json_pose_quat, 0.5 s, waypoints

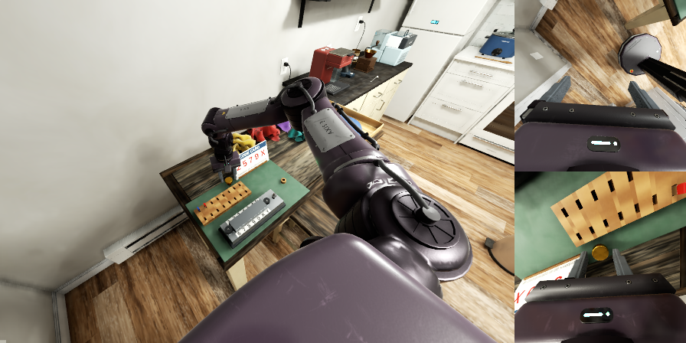R 576 -300 56, 0 0 -100, 36 93 0, 46. L 468 275 366, 0 0 -100, -74 -67 0, 110. Base. Head -42 48. Camera 116 -53 660, 50 -45 -74, -67 -75 0
{"right": {"position": [0.576, -0.300, 0.056], "rotation": [0.001, 0.182, 0.983, -0.002], "gripper": 0.046}, "left": {"position": [0.468, 0.275, 0.366], "rotation": [0.001, 0.914, -0.406, 0.000], "gripper": 0.110}, "base": [0.000, 0.000, 0.000], "head": [-0.730, 0.835]}

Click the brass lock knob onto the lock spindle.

{"right": {"position": [0.578, -0.300, 0.033]}}
